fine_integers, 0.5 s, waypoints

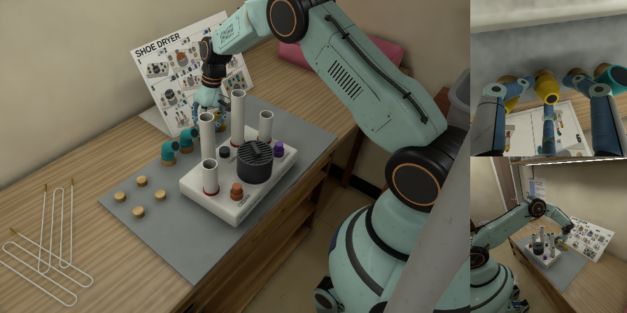R 604 -73 56, 3 24 -97, 59 78 21, 52, tips 0 -33 147, 30 17 147, -30 17 147. Base. Camera 2 531 756, 44 -56 -70, -78 -62 1
60426,-7282,5560,-9656,-29164,-3703,5170,0,-3334,14650,2956,1706,14672,-2954,1700,14685,0,0,0

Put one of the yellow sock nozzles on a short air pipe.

60385,-7370,4885,-9619,-29161,-3680,2275,0,-2291,14647,2026,1150,14672,-1958,1112,14686,-4,-4,-1
